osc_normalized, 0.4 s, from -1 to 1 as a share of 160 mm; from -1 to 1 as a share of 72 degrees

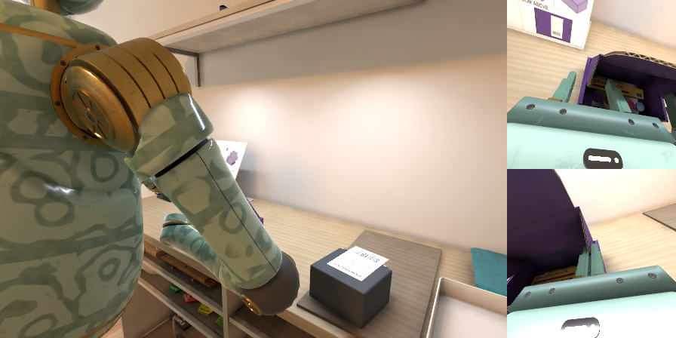R 469 -70 97, 99 -7 -14, -8 -100 -4, 2. L 459 131 122, 83 -3 -56, -1 -100 3, 56. Base. Camera -89 -533 394, 78 58 -21, 59 -80 -1

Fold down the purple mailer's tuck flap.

[0.000, 0.000, 0.000, 0.000, 0.000, 0.000, 1.00, -0.061, 0.207, 0.179, 0.201, 0.142, -0.183, -0.01, 0.000, 0.000, 0.000]
